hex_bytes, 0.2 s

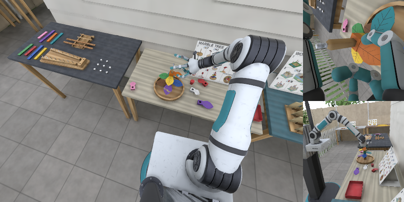R 196 685 627, -75 62 24, 30 64 -71, 93, tips 0 -107 138, 35 -12 147, -12 -17 93, -22 30 147, -97 -32 140. Camera 1649, 0 88 48, 100 0 0

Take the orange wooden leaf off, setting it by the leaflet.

7F780890680080080068D800800800800800800800800800800800800800800800
